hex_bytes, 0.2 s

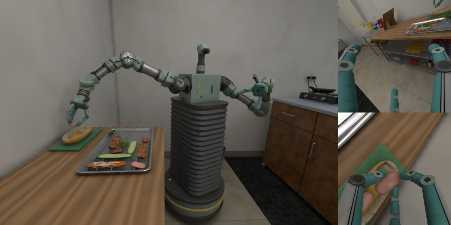R -505 264 820, -12 81 -57, -93 -29 -21, 34, tips 0 -27 147, 17 10 145, -23 15 147. L 489 134 946, -71 27 -65, -69 -12 71, 142, tips 0 82 147, 71 -41 147, -71 -41 147. Base. Camera 389, 0 24 97, 100 -1 0

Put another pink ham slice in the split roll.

76081A83E8D68516A8DD7800800800800800800800800800800800800800800800000800800800800800800800800800800800800
